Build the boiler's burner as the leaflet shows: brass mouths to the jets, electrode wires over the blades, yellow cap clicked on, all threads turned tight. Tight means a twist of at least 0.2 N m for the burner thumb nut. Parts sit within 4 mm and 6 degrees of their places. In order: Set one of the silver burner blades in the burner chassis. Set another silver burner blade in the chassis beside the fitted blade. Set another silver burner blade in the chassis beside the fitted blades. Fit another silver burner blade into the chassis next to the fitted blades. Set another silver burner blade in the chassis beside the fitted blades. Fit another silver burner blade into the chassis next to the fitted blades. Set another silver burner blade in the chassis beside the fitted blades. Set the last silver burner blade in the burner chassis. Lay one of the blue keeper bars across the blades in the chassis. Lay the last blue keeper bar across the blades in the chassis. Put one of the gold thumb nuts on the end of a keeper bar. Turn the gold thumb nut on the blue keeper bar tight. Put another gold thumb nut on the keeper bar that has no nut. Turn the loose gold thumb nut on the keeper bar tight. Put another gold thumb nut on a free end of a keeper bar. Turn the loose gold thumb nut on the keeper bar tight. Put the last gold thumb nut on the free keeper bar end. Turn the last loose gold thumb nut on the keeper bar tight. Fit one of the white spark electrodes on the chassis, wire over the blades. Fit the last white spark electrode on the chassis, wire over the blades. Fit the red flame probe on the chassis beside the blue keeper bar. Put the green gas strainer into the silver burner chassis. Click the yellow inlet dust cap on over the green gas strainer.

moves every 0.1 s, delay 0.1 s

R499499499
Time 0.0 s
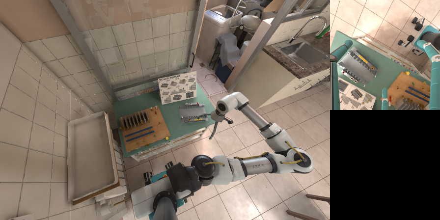C560 R582712339500600500407500463175t500404700i583548700m417548700e636644269

R494500501t500506500i495497500m505497500
R488503505t500512500i490494500m510494500
R478506509t500512500i490494500m510494500
R470510514t500511500i491495500m509495500
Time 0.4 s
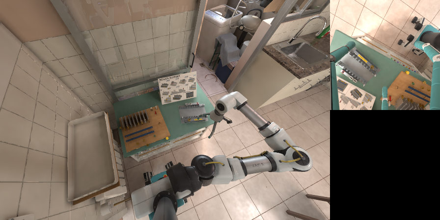C560 R580713340500600500407500463161t500413700i575543700m425543700e635644271

R468510514t500511500i490495500m510495500
R471509512t500511500i490495500m509495500
R480506508t500511500i491495500m509495500
Rt500511500i491494500m509494500
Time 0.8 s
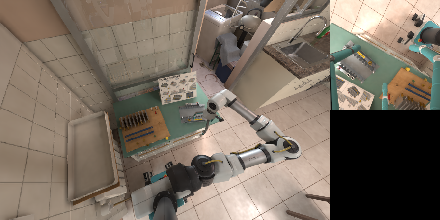C560 R569717345500600500407500463130t500429700i562536700m438536700e633648284

R495500500t500511500i491494500m509494500
Rt500511500i491494500m510494500
Rt500511500i490495500m510495500
Rt500511500i490495500m510495500
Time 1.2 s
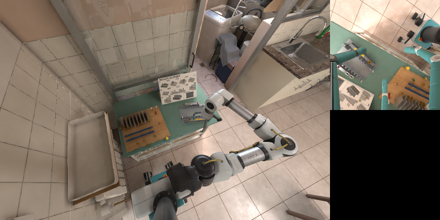C560 R568717346500600500407500463105t500442700i552530700m448529700e633648285

Rt500512500i490494500m510494500
Rt500512500i490494500m510494500
R499497497t500512500i490494500m510494500
Rt500512500i490494500m510494500
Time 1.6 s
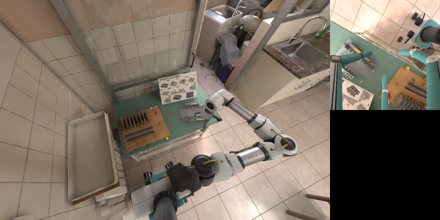C560 R568717346500600500407500463075t500458700i539522700m461522700e633648285

Rt500512500i489494500m511494500
Rt500513500i489494500m511494500
Rt500512500i489494500m511494500
Rt500506500i490494500m510494500
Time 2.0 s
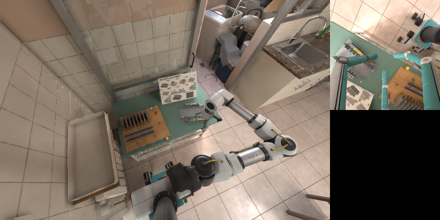C560 R568717345500600500407500463044t500474700i526515700m474515700e633648285

Rt500503500i495497500m505497500
R499499499t500504499i496498499m504498499
R499502499t500501500i499499500m501499500
R499507499e500501496
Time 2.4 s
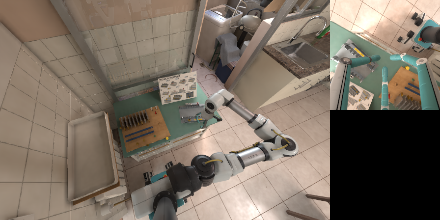C560 R568717345500600500407500463028t500481699i518510699m482511699e633648285

R499513499e500505496
R499520498e500509495
R499525499e500513496
R499529499e499512496
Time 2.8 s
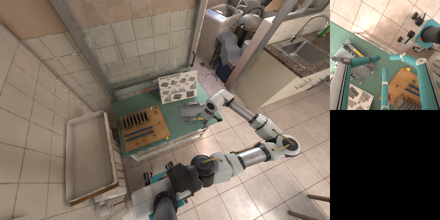C560 R569718345500600500407500463028t500480700i518510700m482510700e633644284

R499528499e499514497
R499525499e499513496
R499523498e499515496
R499524498e498514497
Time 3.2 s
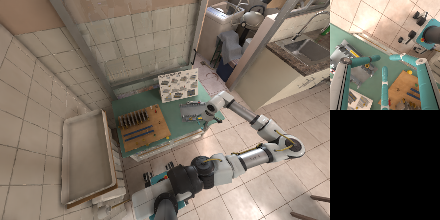C560 R569719343500600500407500463028t500480700i518510700m482510700e634641282

R498524498e499514497
R499521499e498512497
R499520499e498512497
R499520499e498512497
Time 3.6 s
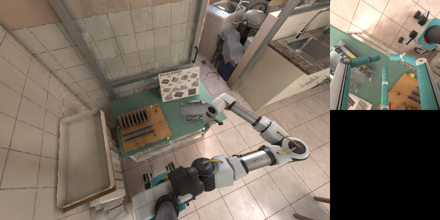C560 R571720340500600500407500463028t500480700i518510700m482510700e634639279

R499520499e498511497
R499520499e497510497
R499522499e497511497
R499522499e496511497
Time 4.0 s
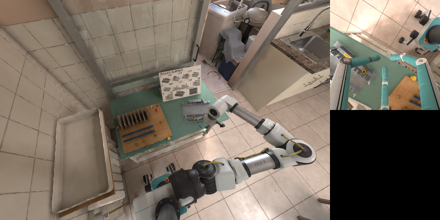C560 R572720336500600500407500463028t500480700i518510700m482510700e635636275

R499523499e496510497
R499523498e495508497
R499521498e495508497
R499521498500500500500e495507497
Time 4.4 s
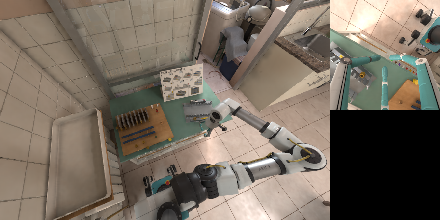C560 R574720330500600500407500463028t500480700i518510700m482510700e636631268

R500519499e494505497
R500520499e493503497
R499517499e492501496
R499514498e490499494
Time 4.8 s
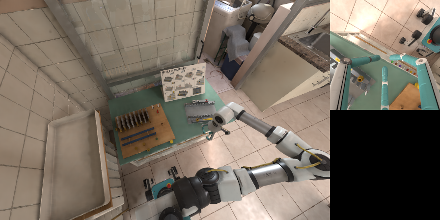C560 R577719323500600500407500463028t500480700i518510700m482510700e637625260

Re491495494
hold
hold
hold
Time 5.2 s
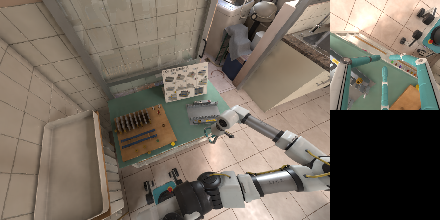C560 R579716318500600500407500463028t500480700i518510700m482510700e636619254

hold
hold
hold
B499498505
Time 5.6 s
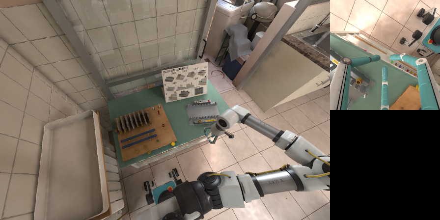C560 R579716318500600500407500463028t500480700i518510700m482510700e636618254

B497494516
B495489531
B493484545
B492479556
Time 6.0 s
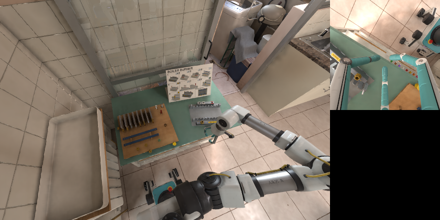C560 R580716319500600500407500463028t500480700i518510700m482510700e637619253

B491476565
B490473572
B489473575
B489473575
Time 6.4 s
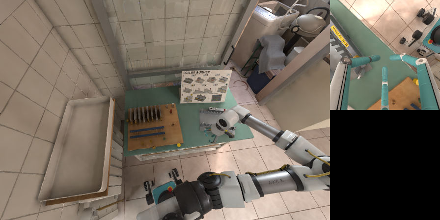C560 R580716319500600500407500463028t500480700i518510700m482510700e637619251

B490475572
B491477565
B492480555
B494484543
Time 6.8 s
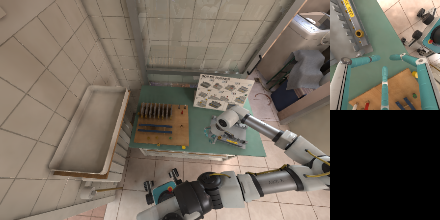C560 R579717318500600500407500463028t500480700i518510700m482510700e636619252

B496489530
B498495515
hold
hold
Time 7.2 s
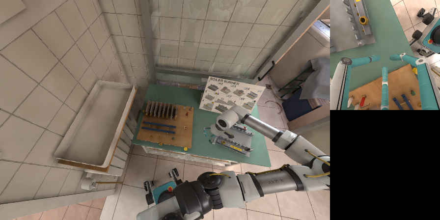C560 R578717317500600500407500463028t500480700i518510700m482510700e635619254

hold
hold
hold
hold
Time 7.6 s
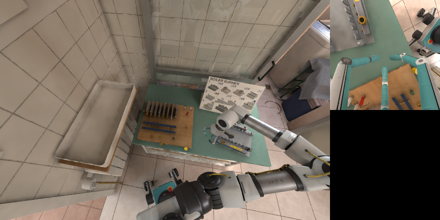C560 R579716318500600500407500463028t500480700i518510700m482510700e636619254

hold
R499500501500502501500e502505500
R497501502500503502500e504511501
R496503504500505503500e506517502
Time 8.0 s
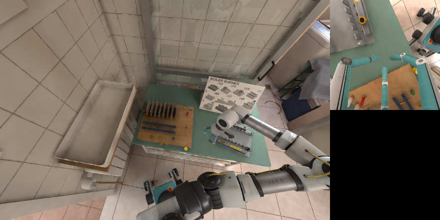C560 R579717318499600500407499464028t500480700i518510700m482510700e636619254

R495505506500506504500e507521503
R493507508499508506500e508526505
R491508511499509507500e508530508
R488508513498509507500e507534513
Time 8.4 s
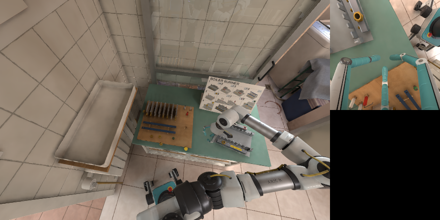C560 R577719321492600499404493473028t500480700i518510700m482510700e639628256

R485509515498509507500e506536516
R482509517497509507500e504538520
R479509519497510507500e502538522
R476508520497509506500e498536527
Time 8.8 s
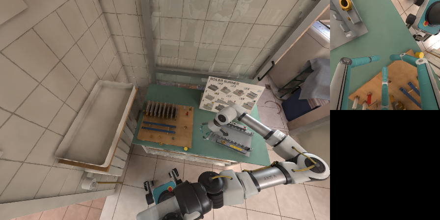C560 R571722327485599497403484483028t500480700i518510700m482510700e641638261

R472507522496509505500e494535534
R470505523496508504500e491530537
R469502525496507502500e487524541
R469499525497506501500
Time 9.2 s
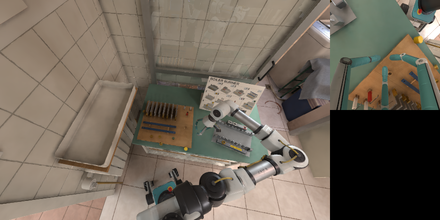C560 R562725334478597494403478494028t500480700i518510700m482510700e639650272

R468496526497506499500
R469493526498505498500e480509542
R471489526499505496500e478502542
R474486525500505495500e476492539
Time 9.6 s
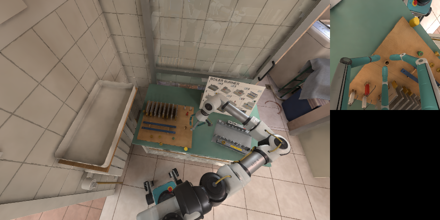C560 R551724343479597492402479501028t500480700i518510700m482510700e633656287

R477483524500505493500e477485536
R479480525501505492500e476481533
R483479523502506492500e478480528
R487478521503506492500e480480523
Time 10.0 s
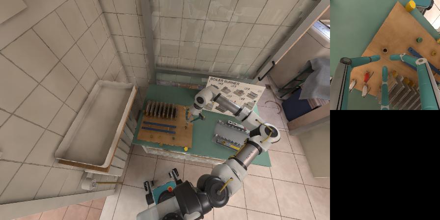C560 R544719352486599493401487507028t500480700i518510700m482510700e625652300

R490479518504505492500e480480520
R492479517504505492500e483480516
R494481513503504493500e486482512
R496484511503504495500e488486510
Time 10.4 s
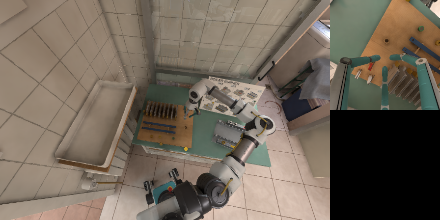C560 R542712359495600497401495513028t500480700i518510700m482510700e617645307

R498487508502503496500e493489506
R499490505502502497500e495492503
R499493502
hold
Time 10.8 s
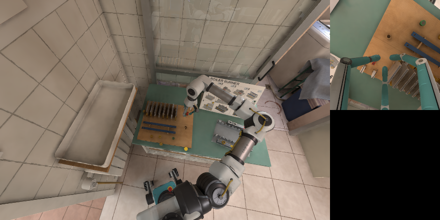C560 R541708362500600500401500517028t500480700i518510700m482510700e614640310

hold
hold
hold
R493502505
R486506513
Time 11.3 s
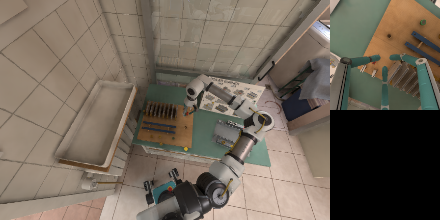C560 R541708363500600500401500517028t500480700i518510700m482510700e613639311

R476512525
R469516533
R464520538
R464521538
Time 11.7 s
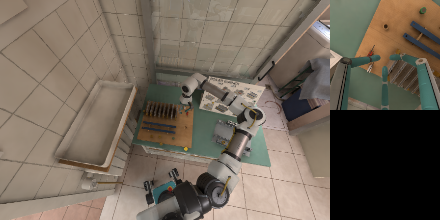C560 R533713372500600499401500517028t500480700i518510700m482510700e606639317

R472522529e466505522
R481520519e477504514
R491514508
hold
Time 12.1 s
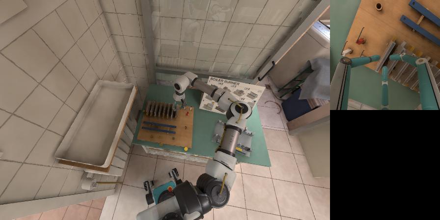C560 R524721382500600499401500517028t500480700i518510700m482510700e593640325

hold
hold
R499504499
R499509499
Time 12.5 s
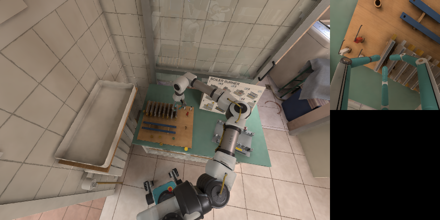C560 R524721382500600500401500517028t500480700i518510700m482510700e593640325

R499513499
R499514499501500500500
R499513498
R499513498
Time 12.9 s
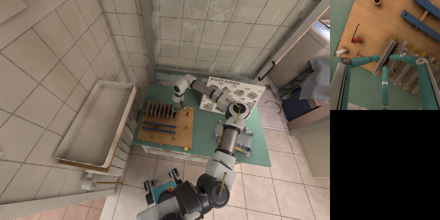C560 R524726382500600500401500517028t500480700i518510700m482510700e593642325

R500509499
R500504499
hold
hold
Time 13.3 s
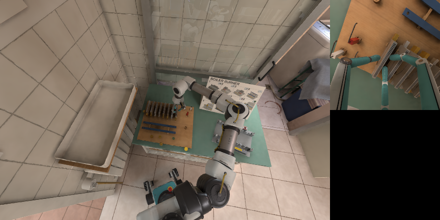C560 R524729382500600500401500517028t500480700i518510700m482510700e593643326

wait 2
Rt500506500i495497500m505497500
hold
Rt500506500i495497500m505497500
Rt500504498i495497498m505497498
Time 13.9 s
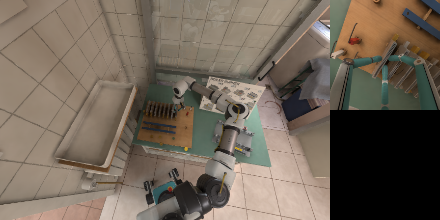C560 R524729382500600500401500517018t500485700i513508700m487508700e593643326

Rt500512496i486492494m514492494
Rt500518493i479488490m521488490
R499497499t500520492i480486490m520486490
R499495499t500520492i486487493m513487493
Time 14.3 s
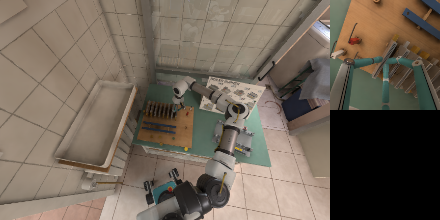C560 R524729382500600500401500517005t500488699i505506697m495506697e593643326

R499492499t500517494i489487494m511487494
R499490498
R499487498t500516494i490487495m510487495
R499484498i491487495m509487495
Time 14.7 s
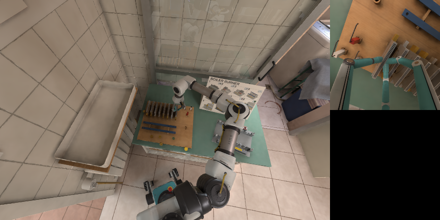C560 R524727382500600500401500517005t500488698i505505697m495505697e593643325

R499479499t500516494i492487495m508487495
R500474499t500515495i493487496m507487496
R502463498i494488496m505488496
R505451496t500515495i488492494m511492494
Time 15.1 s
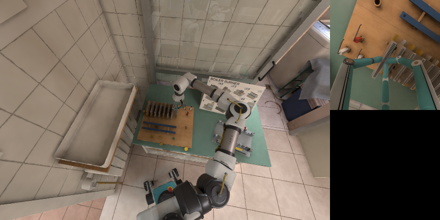C560 R524720382500600501401500517005t500487699i505504697m495504697e593640325

R518448490500501500500t500514495i490493495m510493495
R537456481500503500500t500513496i491493496m509493496
R555471473500504500500t500512496i492492496m508492496
R565485469499505500500e553506461
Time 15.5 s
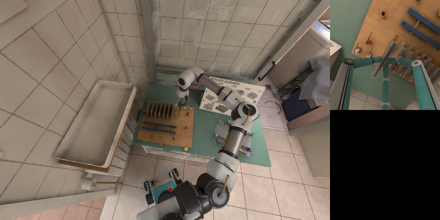C560 R532705378500600501402500519005t500487699i505505697m495505697e599636321

R568494467499505500500i493492496
R568498467499506499500t500511496
R568499466499507499500
R568498467499507499500
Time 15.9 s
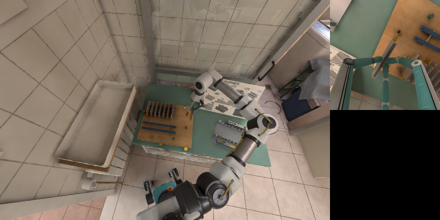C560 R555703368499600501403499525005t500487699i505505697m495505697e617640307

R568498467499507499500
R568498467500507499500t500512496i491493496m508493496
R567498466500507500500
R568499466500507500500
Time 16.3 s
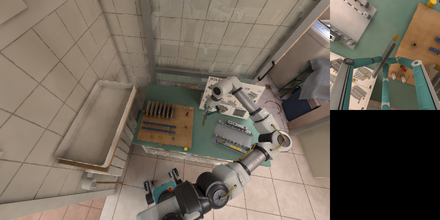C560 R579703357500600501406499533005t500487699i505505697m495505697e631649290

R568500467499506499500e520533451
R568502467499505499500
R561510470499505499500e514525454
R552524474e512514454
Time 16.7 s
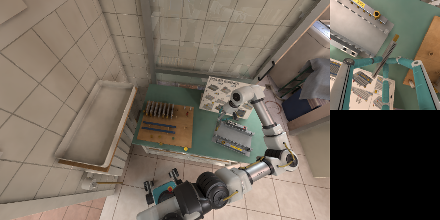C560 R602703346499600500408499540005t500487699i505505697m495505697e639660272

R537533480e509504462
R520534489500501499500e506499473
R508526495i493493496
R501514499
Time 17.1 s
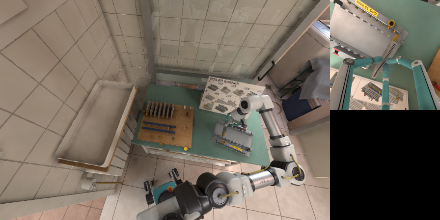C560 R614714340500600500409500542005t500487699i505505697m495505697e642664259

R499505499
hold
Rt500512496i491492496m509492496
hold
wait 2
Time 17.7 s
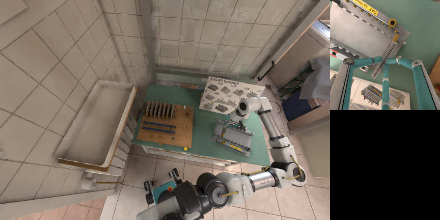C560 R615717340500600500409500542005t500487699i505505697m495505697e642663257

hold
R499498499
hold
Ri492492496m508493496
R499498499
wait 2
R499502499499500499500
R499507499498500498500
R499511500498500497500
R499512500
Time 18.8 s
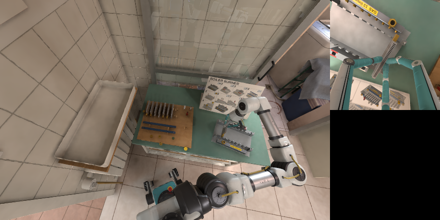C560 R614718341501600499409501542005t500487699i505505697m495505697e642663258

R499512499499500498500
R499512498
R499512498
R499512499
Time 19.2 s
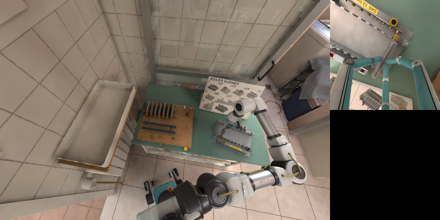C560 R615723341503600497410504542005t500487699i505505697m495505697e642662259

R499511498
R499511499
hold
hold
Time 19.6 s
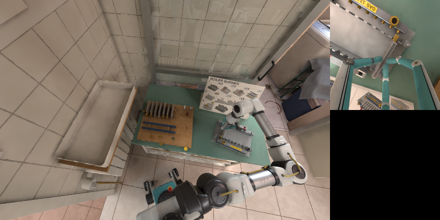C560 R614728340504600497409504542005t500487699i505505697m495505697e642662258

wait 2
R499499499t500506498i496496498m504496498
Rt500501500i500500501m500500501
Rt500499500i501500500m499500500
Rt500498500i501501500m499501500
Ri502501499m498501499
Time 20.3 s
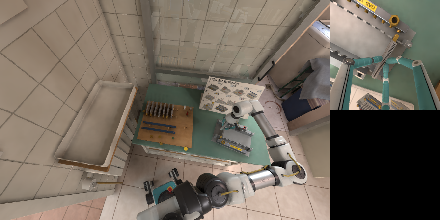C560 R614729341503600497409504542008t500486699i506506698m494506698e642662259

Rt500498500i503501500m497501500
Rt500495500i508503501m492503501
Ri509503501m492503501
Ri507503501m493503501
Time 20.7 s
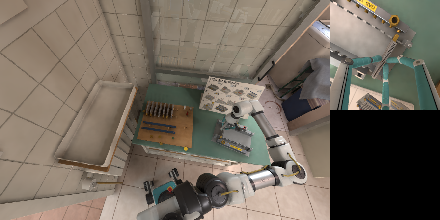C560 R614729341503600497409504542019t500481699i511508698m489508698e642662258

Ri504501501m496501501
R499492499
R499481499m498500501
R491471502500494500500
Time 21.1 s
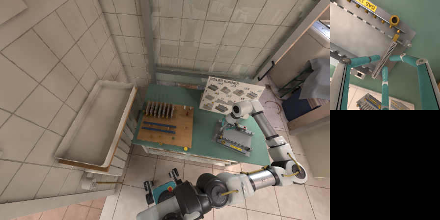C560 R614728341503600497409504542027t500479699i517510699m483510699e642662258

R478465508500485501500i501500500e495495520
R464469514500474501500e492493531
R454478519499466501500e491490538
R449488520499459501500
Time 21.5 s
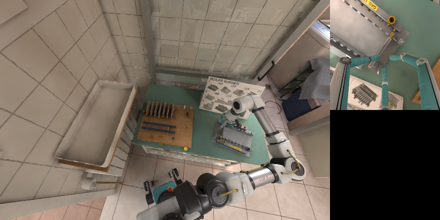C560 R609718343503600498404503529028t500479699i518510699m482510699e641661264

R449495521499455501500
R450498520499453502500
R452498519499452502500
R454498519499451502500
